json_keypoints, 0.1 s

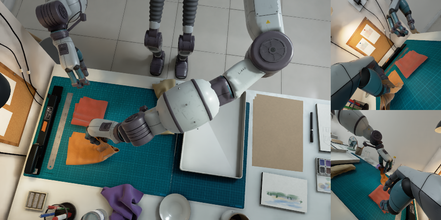R 559 -293 129, 25 24 -94, 92 25 31, 30, tips 21 33 153, 30 83 154, 6 83 154. L 792 -183 104, 25 -23 -94, 14 97 -20, 0, tips 20 -47 154, 30 -65 156, 6 -64 154. Base. Camera 924 78 1038, -29 -3 -96, -14 99 1
{"right": {"points": [529.2, -321.5, 241.7, 536.5, -298.8, 121.4, 582.3, -286.5, 136.9], "thumb": [21.1, 33.0, 152.9], "index": [29.8, 83.5, 154.3], "middle": [5.6, 83.2, 154.2]}, "left": {"points": [761.9, -154.9, 216.3, 793.8, -173.1, 101.7, 791.0, -192.5, 105.7], "thumb": [20.4, -47.4, 154.4], "index": [29.6, -65.4, 155.7], "middle": [5.9, -63.7, 153.9]}, "base": [0.0, 0.0, 0.000]}

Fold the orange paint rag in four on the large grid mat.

{"right": {"points": [529.4, -321.6, 241.6, 536.5, -298.9, 121.3, 582.7, -286.4, 137.0], "thumb": [21.2, 32.7, 153.0], "index": [29.8, 83.1, 154.4], "middle": [5.6, 82.8, 153.7]}, "left": {"points": [759.9, -175.7, 221.4, 794.4, -185.8, 106.5, 791.3, -205.4, 109.0], "thumb": [21.8, -58.7, 151.3], "index": [29.1, -55.4, 152.8], "middle": [6.0, -63.3, 153.5]}, "base": [-0.1, -0.2, 0.000]}
